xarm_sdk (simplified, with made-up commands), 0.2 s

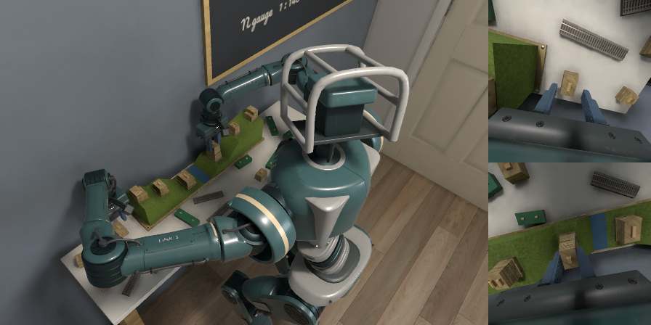R 463 -47 101, -1 -1 -100, 0 100 -1, 27. L 472 373 59, 0 0 -100, -4 100 0, 46. Base. Camera -199 566 1034, 42 -51 -75, -74 -67 3
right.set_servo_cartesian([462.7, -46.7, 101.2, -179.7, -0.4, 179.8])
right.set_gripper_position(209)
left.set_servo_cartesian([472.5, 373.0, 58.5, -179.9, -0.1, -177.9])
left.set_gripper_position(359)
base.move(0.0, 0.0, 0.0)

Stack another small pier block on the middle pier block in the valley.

right.set_servo_cartesian([462.5, -47.3, 93.8, -179.7, -0.3, 179.8])
right.set_gripper_position(0)
left.set_servo_cartesian([472.5, 373.0, 58.4, -179.9, -0.1, -177.9])
base.move(-0.2, 0.1, 0.0)
